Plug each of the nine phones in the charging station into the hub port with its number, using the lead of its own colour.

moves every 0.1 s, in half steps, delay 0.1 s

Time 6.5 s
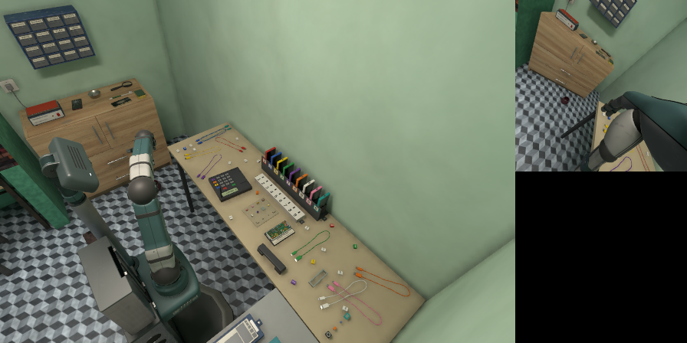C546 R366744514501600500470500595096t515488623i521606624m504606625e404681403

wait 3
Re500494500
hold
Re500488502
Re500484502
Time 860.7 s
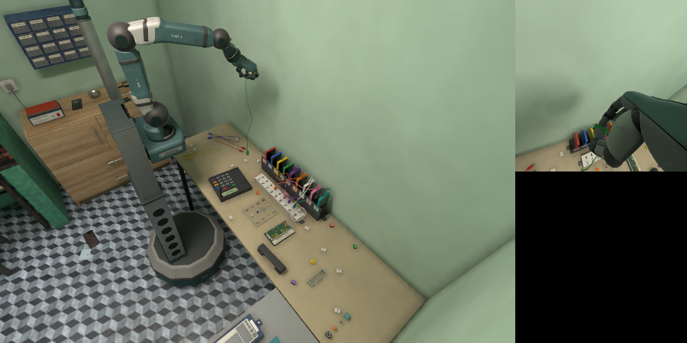C546 R490656552494595530599510490001t519536607i518559608m506545563e381592509

R479568552487464495500
R478570555487462495500
R478570555487462495500
R478568555487462493500
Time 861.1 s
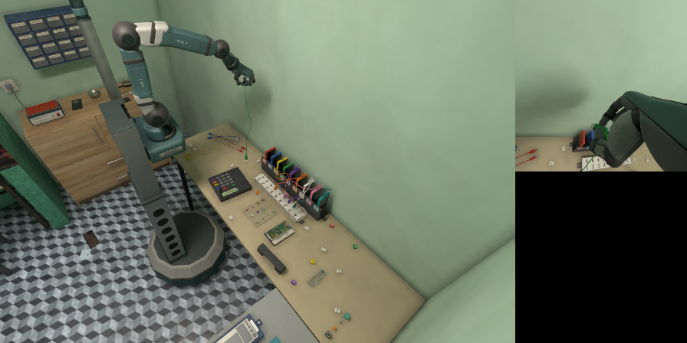C546 R486669561491598519599507513001t519536607i518559608m506545563e384592510

R477568553487464493500
R479564544489470495500
R483560534494478497500
R490552521496488498500
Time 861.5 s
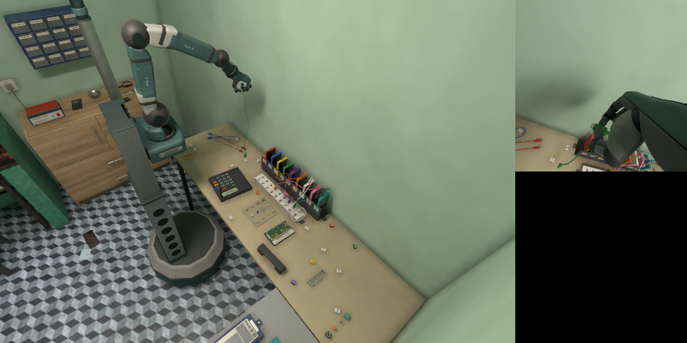C546 R482684571492599507593505536001t519536607i518559608m506545563e391592513

R497546508
R500538498
R501534494
R505528487500502500500
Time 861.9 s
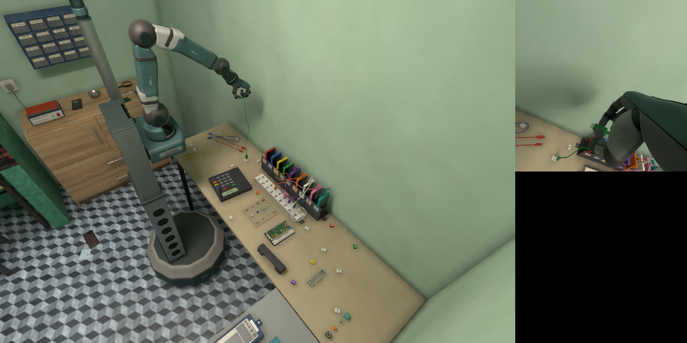C546 R481694572492599506592505539001t519536607i518559608m506545563e396592517

R506524483498502500500
R508524481498502500500
R511526475496504500500
R515534468496504500500
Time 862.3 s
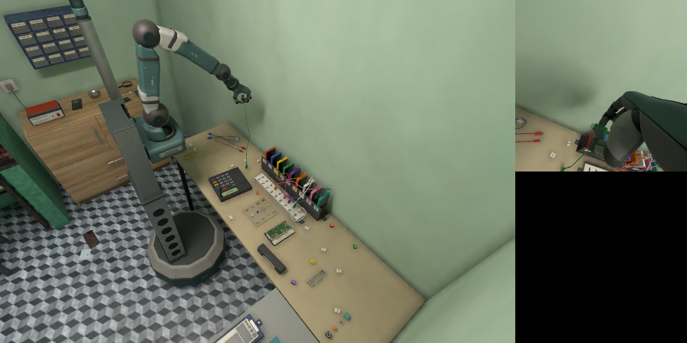C546 R483699568492600504592506538001t519536607i518559608m506545563e399593518

R516540464496504500500
R518544458496506500500
R517544456494506501500
R521546454494504501500
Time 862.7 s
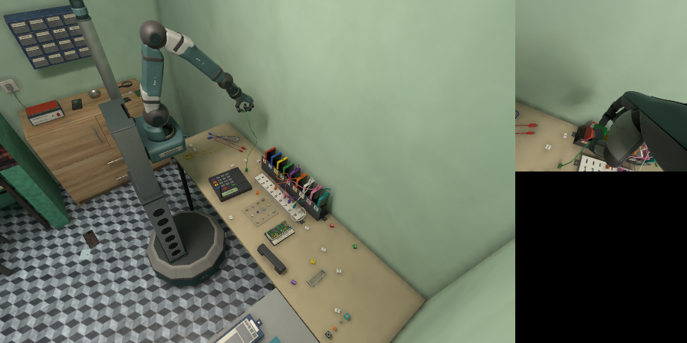C546 R486708560491600502594508534001t519536607i518559608m506545563e405594520

R527548451492502499500
R537548448490496497500
R545548445485492494500
R554546440483484490500
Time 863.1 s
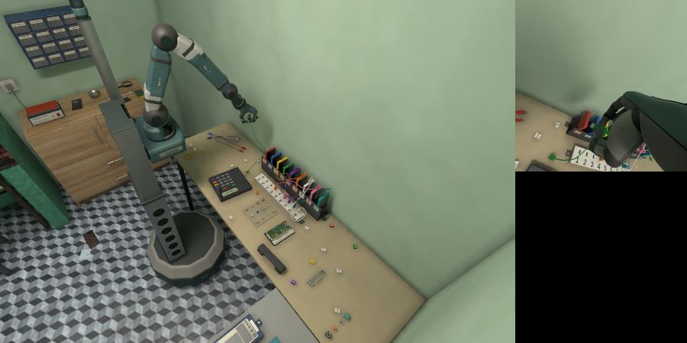C546 R493719550492600495594509534001t519536607i518559608m506545563e415597521

R564544439478480486500
R566544439476476486500
R566544439475476489500
R562540443477478488500
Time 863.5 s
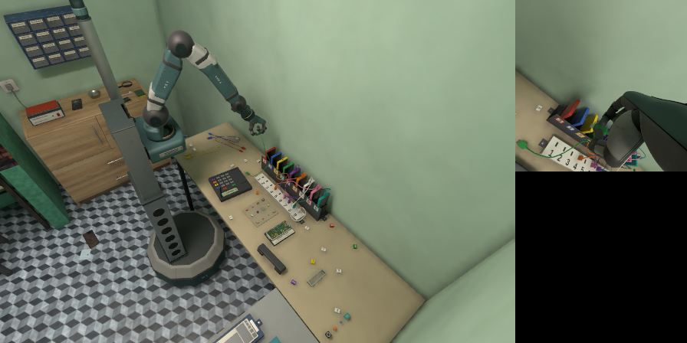C546 R506729537502598478588508547001t519536607i518559608m506545563e428603521

R555536450479480490500
R542526461483484492500
R529518473487488493500
R514510484t501523484
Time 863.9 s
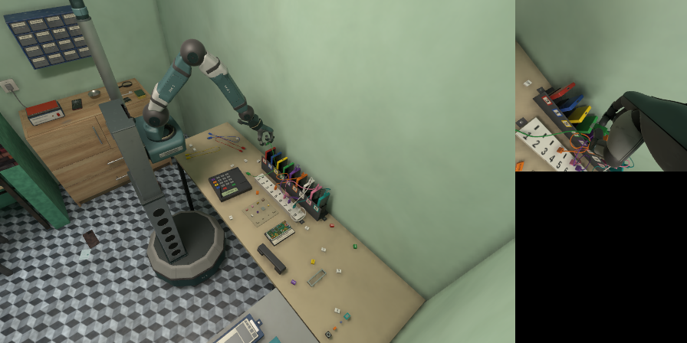C546 R517736527512593466581511558001t519536607i518559608m506545563e439609519

hold
hold
hold
R498498496 B501500501
R493498491 B504500503
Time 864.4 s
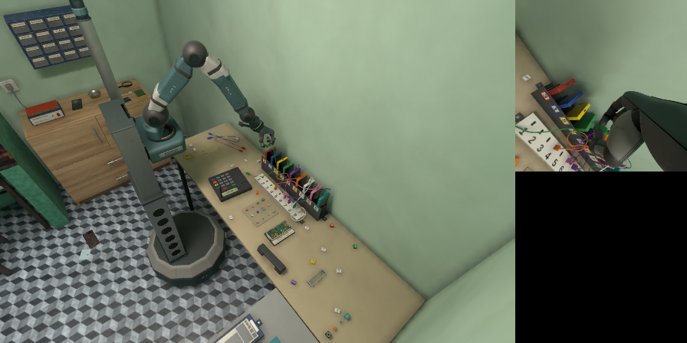C546 R518737525513593465580511559001t519536607i518559608m506545563e441611518

R489500487500502500500 B507500505
R487500487 B509500507
R489500489498500500500 B509500507
R491500489498500500500 B507500506
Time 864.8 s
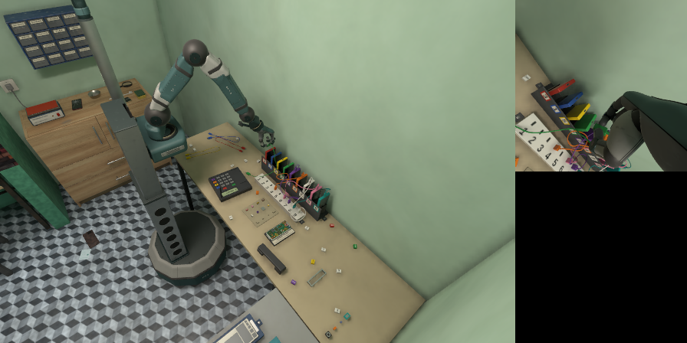C546 R518736526514592464580511559001t519536607i518559608m506545563e442610519

R497500490500502500500
R499500490
R499500490500502500500
R501500492
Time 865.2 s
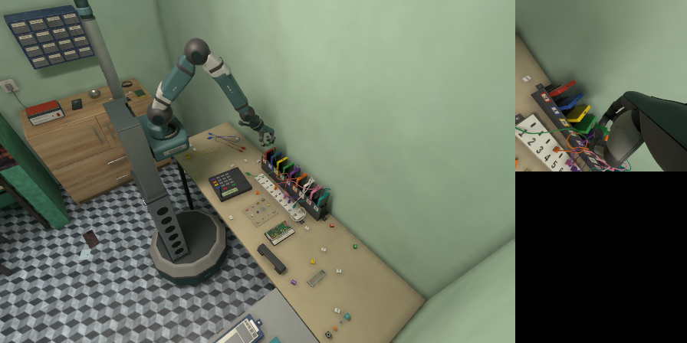C546 R518737526514592464580511559001t519536607i518559608m506545563e443609520

R502500496500502500500
hold
hold
hold
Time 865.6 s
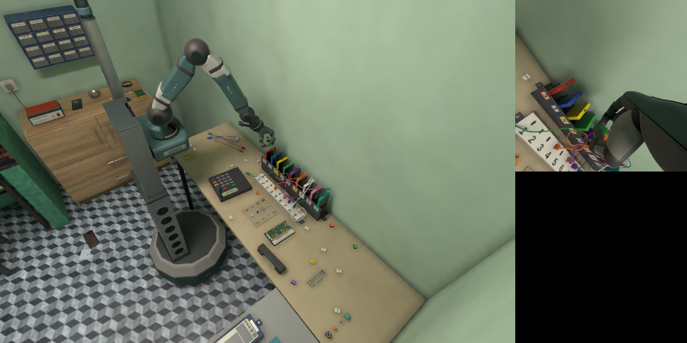C546 R518737525513592464581511558001t519536607i518559608m506545563e443609520

hold
R486506477498502496500
R469510453497504490500
R455514432494506485500
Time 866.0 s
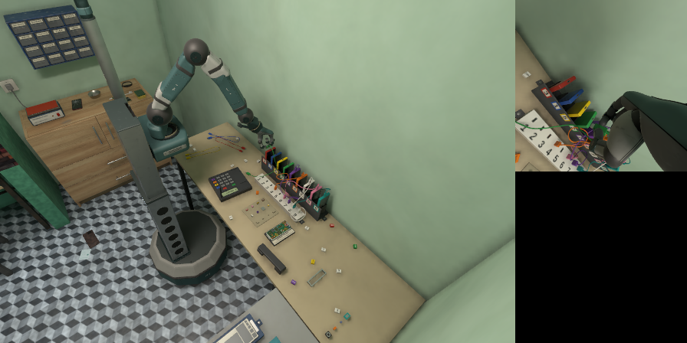C546 R516738522515592463581510557001t519536607i518559608m506545563e443609519

R449518421492508483500
R450518423492510485500
R454516428493510487500
R466512443493508489500
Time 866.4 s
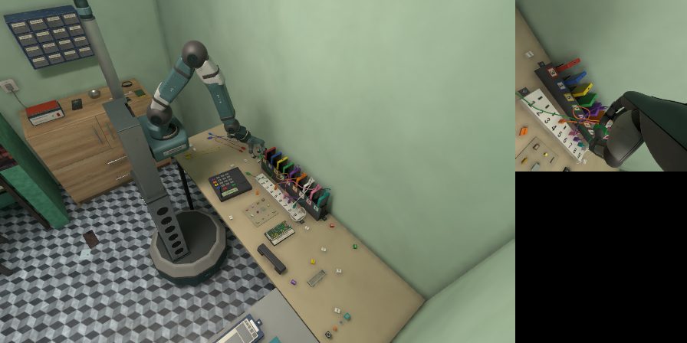C546 R506741507523587457586502552001t519536607i518559608m506545563e442609513

R476510458495506492500
R485506475
hold
R500500496498500500500
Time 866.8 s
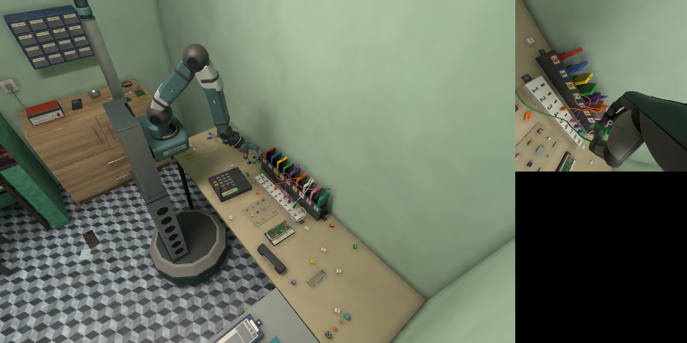C546 R501742499526585454588500548001t519536607i518559608m506545563e444610509

hold
hold
hold
hold
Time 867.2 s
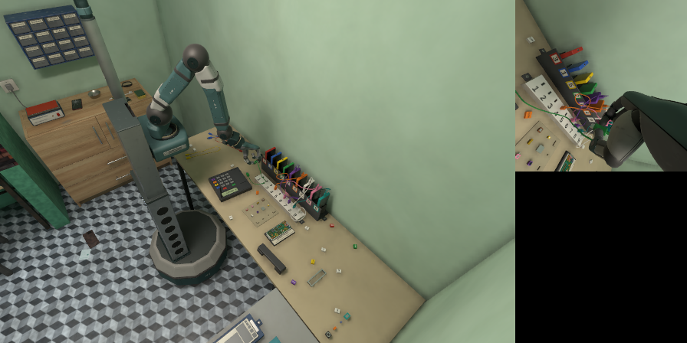C546 R501742499526585453587500549001t519536607i518559608m506545563e444610509

B501500501
B510500507
B525500517
B540501529
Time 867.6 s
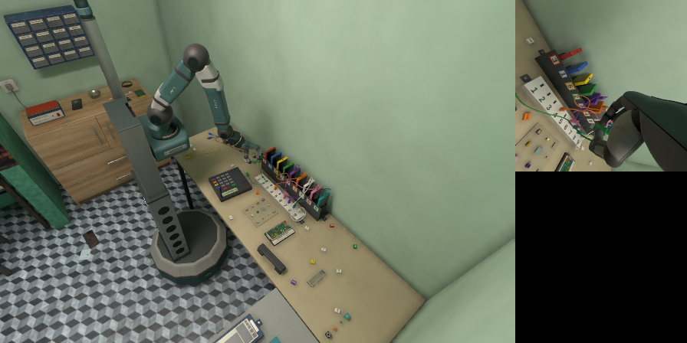C546 R503742501526585454587500550001t519536607i518559608m506545563e445610510

R507502507 B550502537
Rt500523484i506477480 B554502539
B551502534
R498500498 B541501528
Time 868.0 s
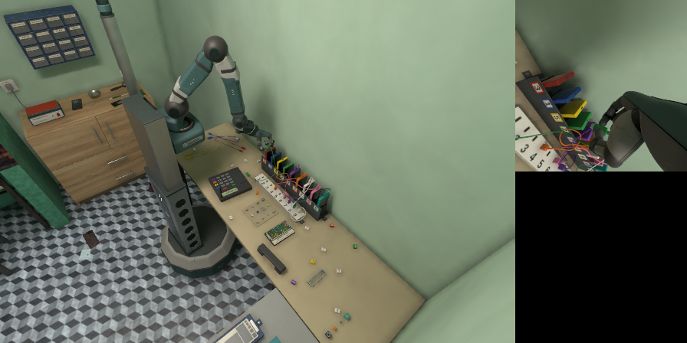C546 R521742529531585457581500559001t518536607i518559608m506545563e460610529

B528501519
R496498496 B512500508
hold
hold
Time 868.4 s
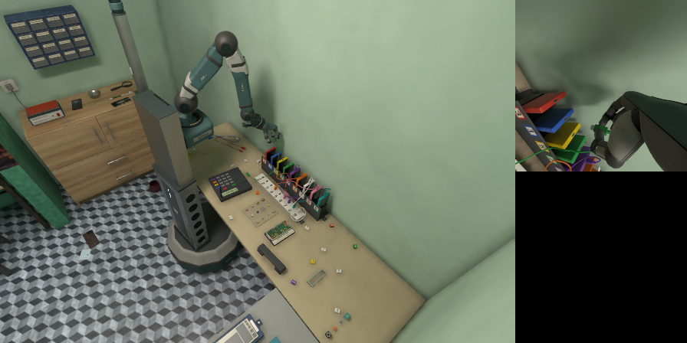C546 R528743542533585458578501562001t517537607i518559608m506545563e469610541

R500500500
R502502504500500500500
hold
hold
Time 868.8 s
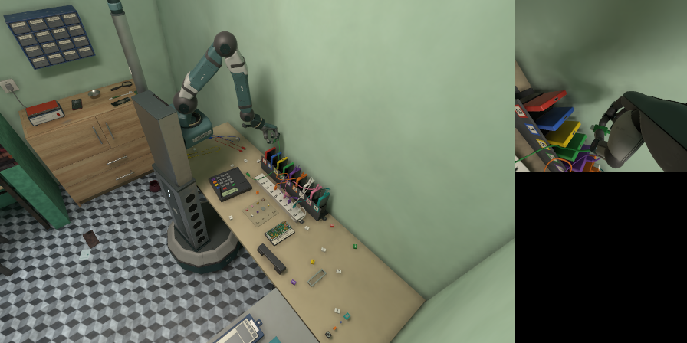C546 R527742541533585458578500562001t517537607i518559608m506545563e469610541

R510504477496500496500
R519512456491502491500
R528516441487502487500
R531518432484502486500
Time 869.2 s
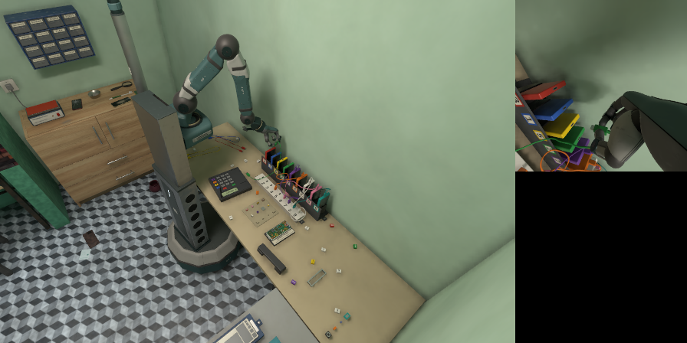C546 R530744534536581454579500561001t517537607i518559608m506545563e471612539

R533524432482502484500
R538532440482502482500
R542542457486500477500
R542550476488498477500
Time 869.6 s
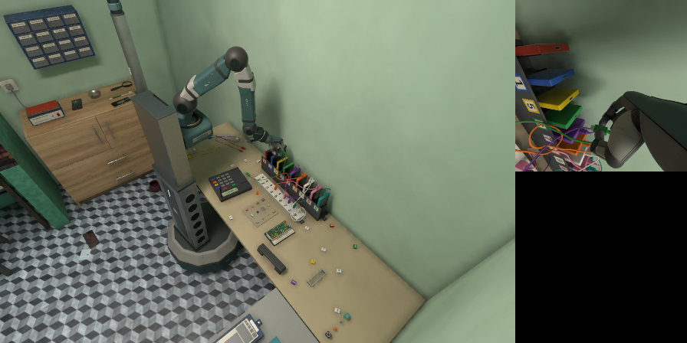C546 R538750521545570444579497561001t517537607i518559608m506545563e480621532

R537548492490496481500
R531542505495496486500
R524532514497496492500
R518526516500496498500
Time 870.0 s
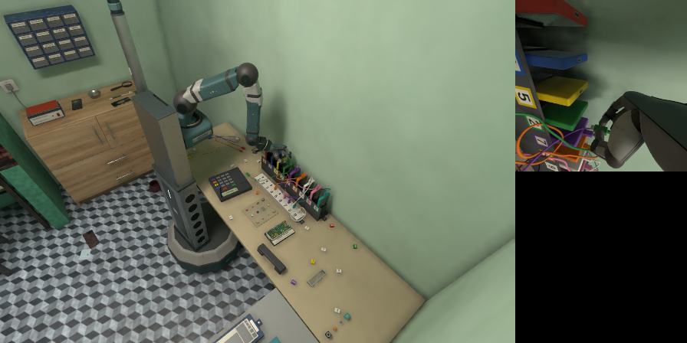C546 R546759519554560441577491563001t517537607i518559608m506545563e491637530

R514520515500496500500
R512518515
R509512511500498500500
hold
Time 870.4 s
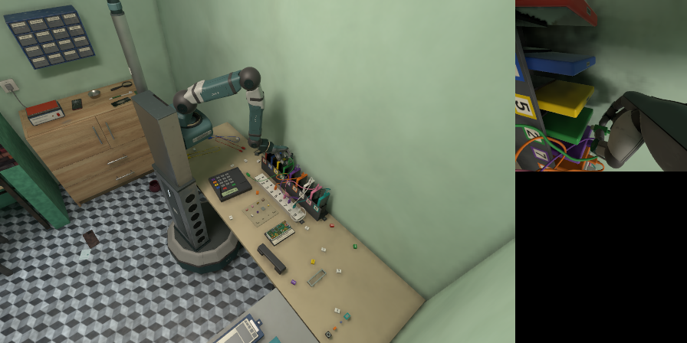C546 R549763522556560443576491565001t517537607i518559608m506545563e494643532

hold
R500500502
hold
R500500500500500500500
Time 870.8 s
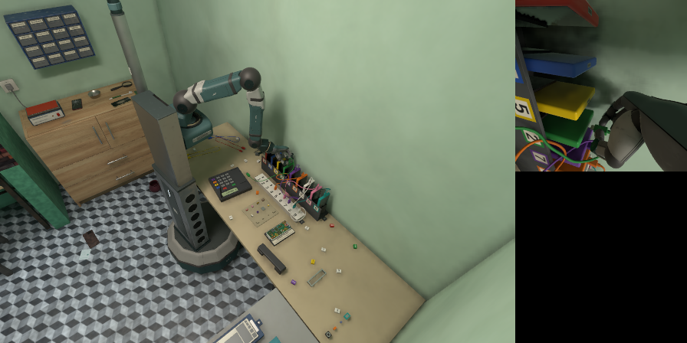C546 R550764523556560443575491565001t517537607i518559608m506545563e494643532

R500500500
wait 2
R498504500
R496506500
R498506500
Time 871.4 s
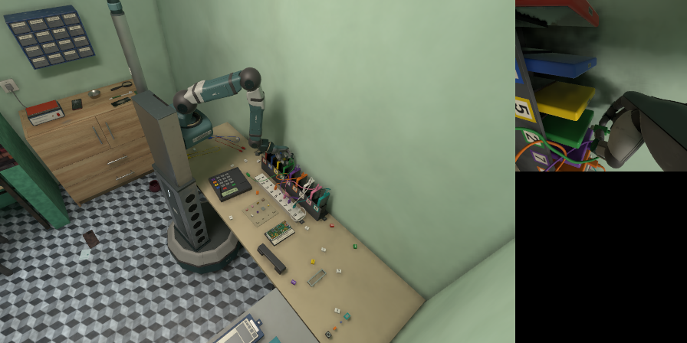C546 R550764523556560443575491565001t517537607i518559608m506545563e494644532

R500504500
R500502500
R500502500
R502502500t505523485
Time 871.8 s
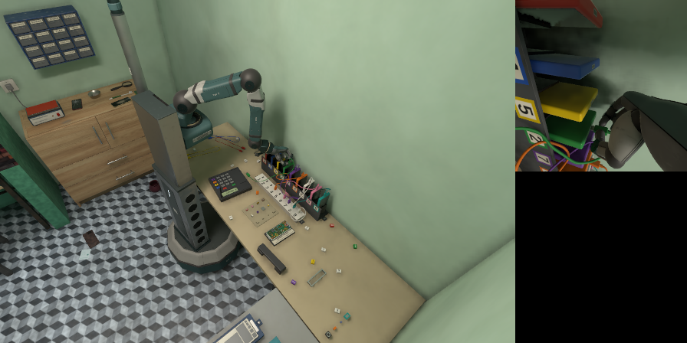C546 R549765523556560443575491565000t515537607i518559608m506545563e495645532

hold
hold
R504502500
hold
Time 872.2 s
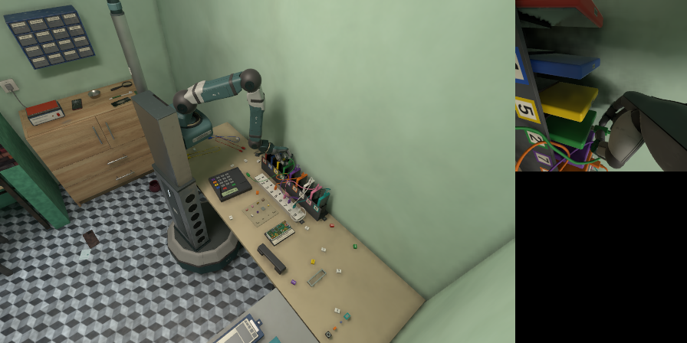C546 R550765523556560443575491565001t515536607i518559608m506545563e495645532

R502500500
hold
hold
hold
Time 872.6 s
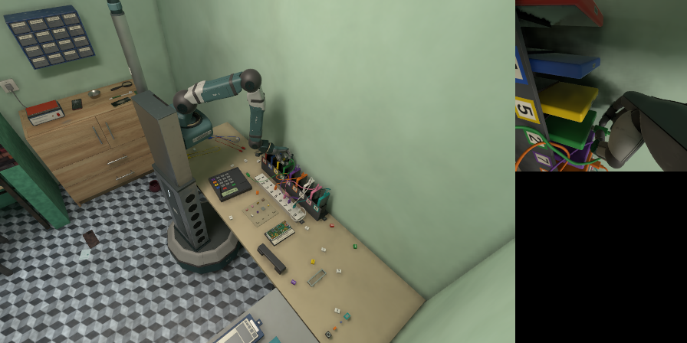C546 R550765523556560443575491565001t516536607i518559608m506545563e495645532

hold
Rt505523484i505478482
hold
hold
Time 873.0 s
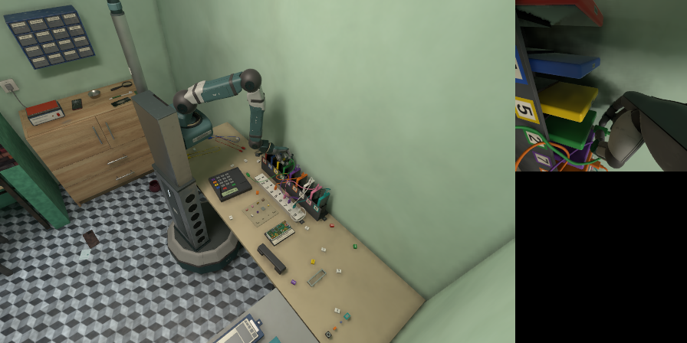C546 R550765523556560443575491565001t516536607i519559608m506545563e495645532

R500502500
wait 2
R498504500
hold
R498504500
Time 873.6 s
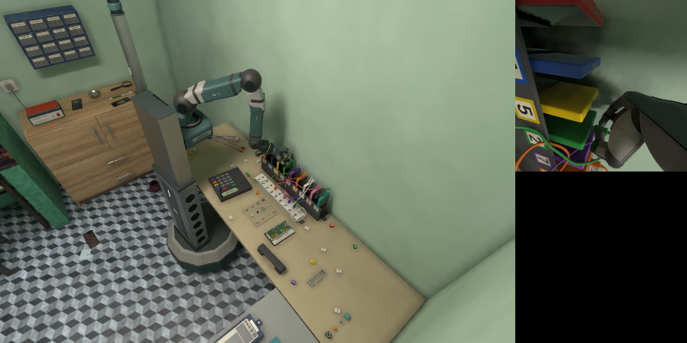C546 R550766523556560443575491565001t516536607i519559608m506545563e495645532

hold
hold
R500504500
hold
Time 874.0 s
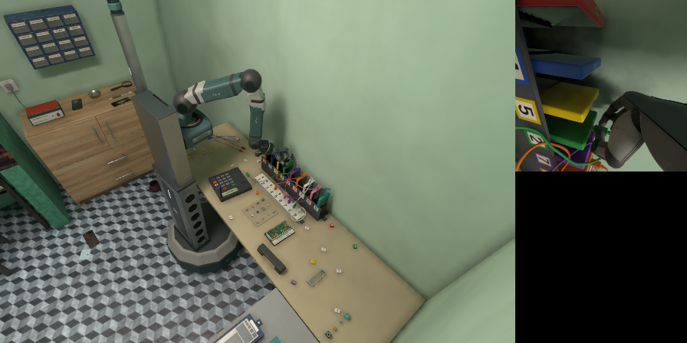C546 R550766523556560443575491565001t516536607i519559608m506545563e495645532

R500504500
hold
hold
hold
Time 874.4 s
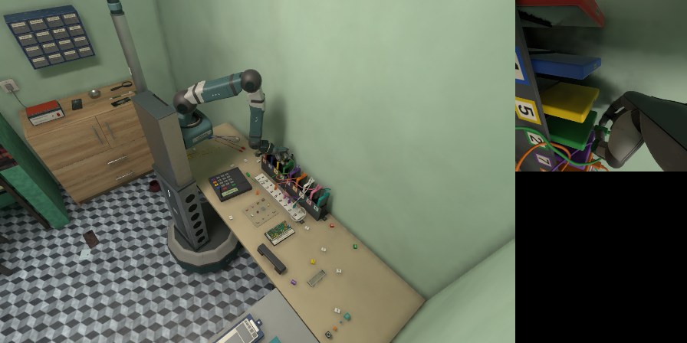C546 R550766523556560443575491565001t516536607i519559608m506545563e495646532

Rt506523484
hold
R498504500
R498506500
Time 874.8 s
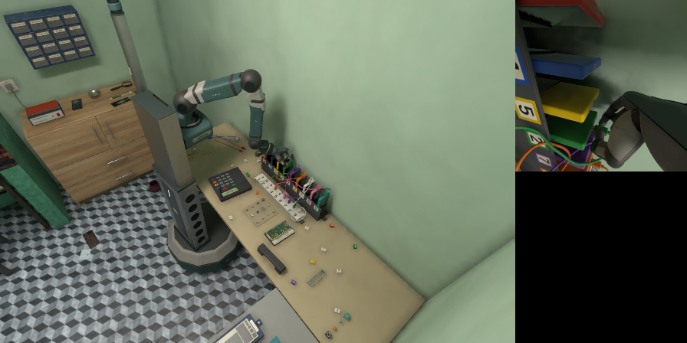C546 R550766523556560443575491565001t517536607i519559608m506545563e495646532

R496506500
R498506500
hold
R502506498
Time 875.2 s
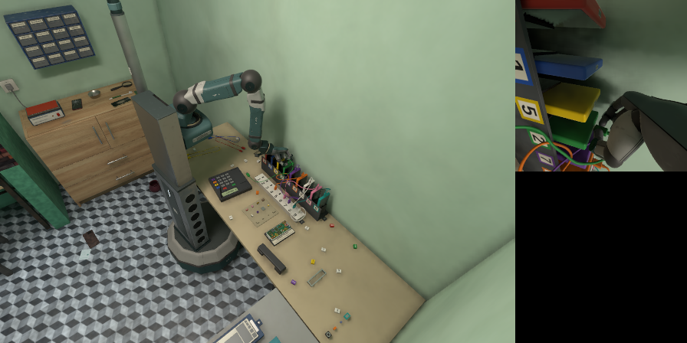C546 R549766523556560443575491565001t519536607i519558607m506545563e495646532

hold
R500504500
R500506502
hold
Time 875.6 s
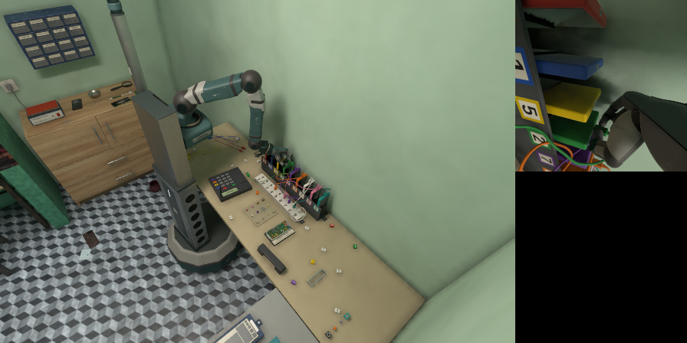C546 R549767523556560443576491565001t519536607i519558607m506545563e495646532

R498506500
hold
Rt503524483i505478484
hold
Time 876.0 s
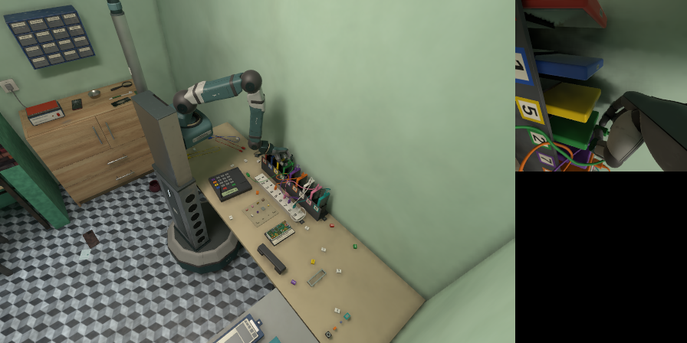C546 R549767523556560443575491565001t519536607i519558607m506545563e495646532

hold
R500502500
R502498502
R502496502
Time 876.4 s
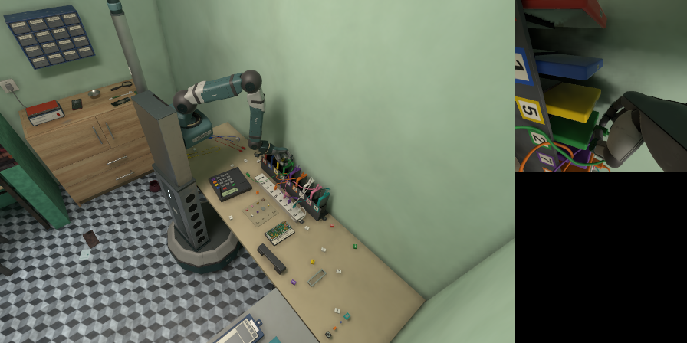C546 R549767523556560443576491565001t519536608i518558607m506545563e495646532

hold
hold
R500500500500500500500t503525482i505479484
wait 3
Rt502516490i503486491
R502498502t500503499i500497499
Rt500498500i500502500
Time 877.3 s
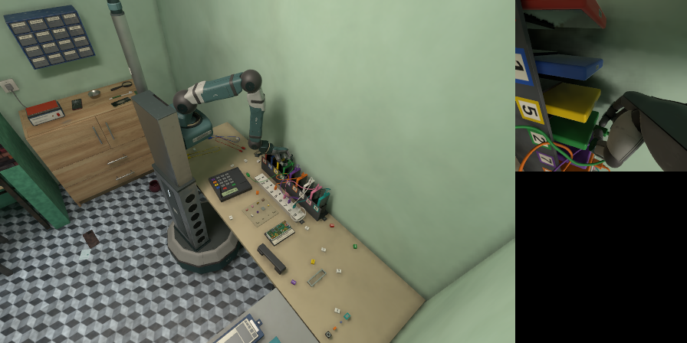C546 R549766523556560443575492565001t519536608i518558608m506545563e495646532

Rt500496500i500504500
Rt500495500i499505500
hold
Rt500497499m500499503
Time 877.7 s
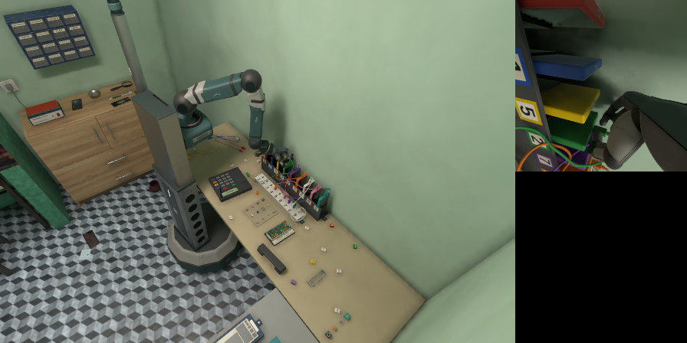C546 R550766523556560443575491565007t519532608i518562608m506545563e495646532

Rt499499499i500501500m500499506
hold
Rm500500506
R500498500m500500505
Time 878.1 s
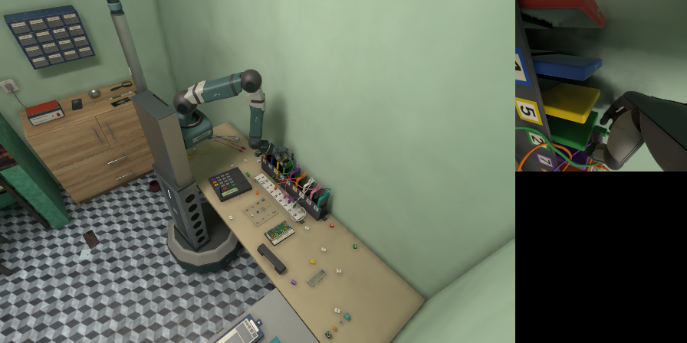C546 R550766523556560443575491565009t518530607i518564608m506544569e495646532

R498496502m500500502
R495492507500498498500m500500502
R489484509m500500502
R489478507500498500500
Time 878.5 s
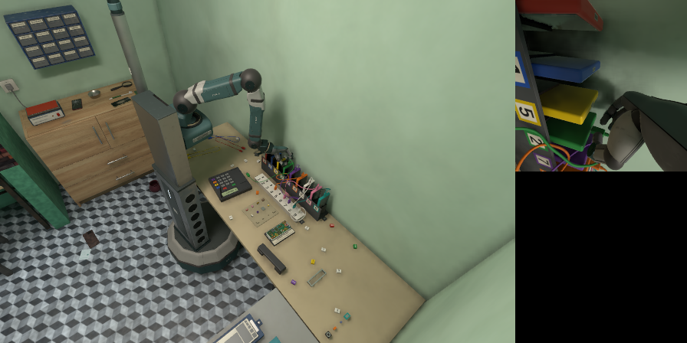C546 R549765524557560443575491566009t518530607i518564608m506544572e495645533

R490480505
R490486505
hold
hold
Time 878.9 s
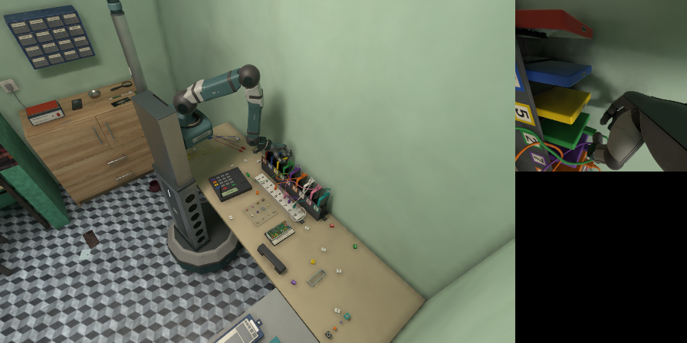C546 R547761525557560444574491566009t518530607i518564608m506544574e493641534

hold
R491472507500498500500t499494501i499506500
R479442514500498502500
R456426505501500508500t499495500
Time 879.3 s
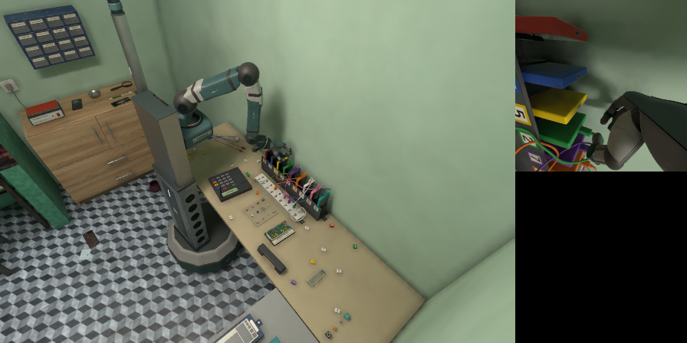C546 R545757526557560444574491567013t517527607i517567608m506544574e492638534

R434424489501504512500
R423432478504508516500t500500499
R421450478508512519500
R427500494524518522500
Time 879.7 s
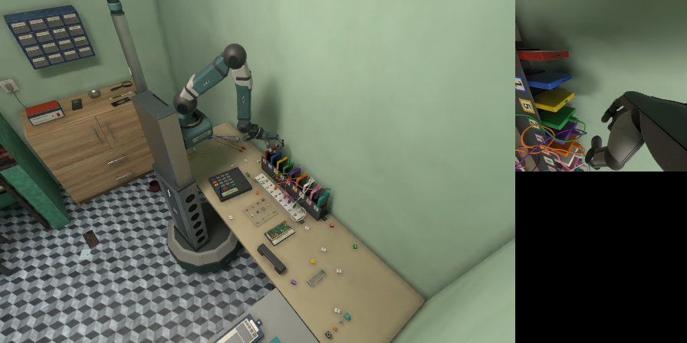C546 R531742524550567444577497564018t517524607i517570608m506544574e479619534

R435550513541528522500
R444582524544530521500
R448592526540530520500
R450594523536530516500
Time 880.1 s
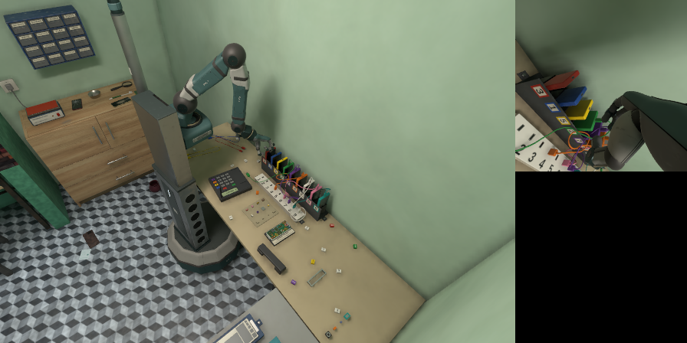C546 R515757529525588461590494544017t517525607i517570608m506544574e481622534

R452596521534528515500
R456598521530526515500
R460598522528526513500
R464590520523522512500
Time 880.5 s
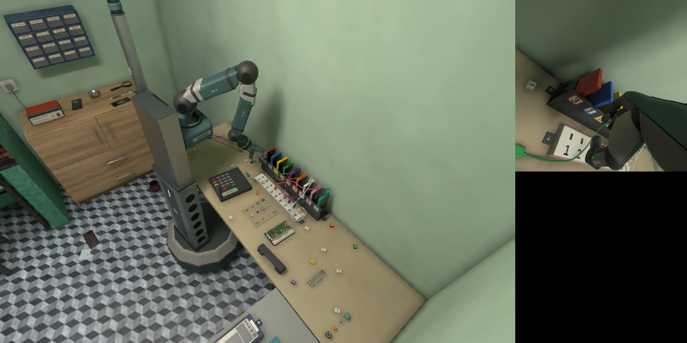C546 R505776534511597477597495525017t517525607i517570608m506544574e491637534

R471578515517518510500
R479558510513514507500
R487538507509510505500
R492522505
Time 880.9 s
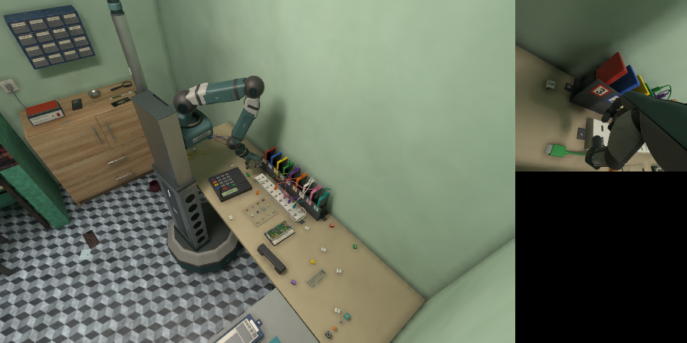C546 R500792537502599488599499512017t517525607i517570608m506544574e498654535

R496510502
R500504500500500500500
hold
hold
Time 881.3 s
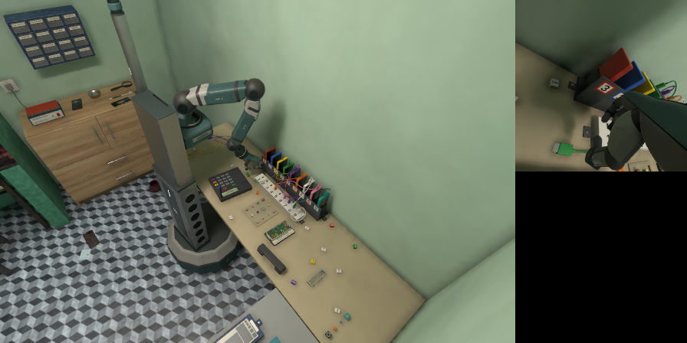C546 R499794538501599489599500511017t517525607i517570608m506544574e499658535

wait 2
Rt490491509i504490503
Rt491494510i505485492
Rt491493509i504485492
Rt494489506i500485489
